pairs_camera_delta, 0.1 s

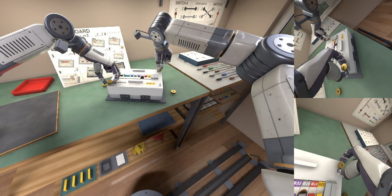R 71 -170 557, 0 75 66, 35 -62 70, 27, tips 15 26 124, 24 68 125, 6 68 125, -10 40 65, -22 40 58. L -172 -80 453, 0 75 66, -96 18 -21, 27, tips 15 -26 124, 23 -68 125, 6 -68 125, -10 -41 66, -21 -39 59. Base. Head -2 41. Camera 336, 0 -75 -66

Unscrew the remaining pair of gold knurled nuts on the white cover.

R: position x=+0 y=+0 z=+0 rotation rx=-0.3 ry=+20.5 rz=+17.9 grip=-1 thumb thumb_x=+0 thumb_y=+0 thumb_z=+0 index index_x=+0 index_y=+0 index_z=+0 middle middle_x=+0 middle_y=+0 middle_z=+0 ring ring_x=+0 ring_y=+0 ring_z=+1 little little_x=+0 little_y=+0 little_z=+0 | L: position x=+1 y=+0 z=+1 rotation rx=-0.1 ry=+20.9 rz=+18.0 grip=+1 thumb thumb_x=+0 thumb_y=+0 thumb_z=+0 index index_x=+0 index_y=+0 index_z=+0 middle middle_x=+0 middle_y=-1 middle_z=-1 ring ring_x=+0 ring_y=+0 ring_z=-1 little little_x=+0 little_y=+0 little_z=+0
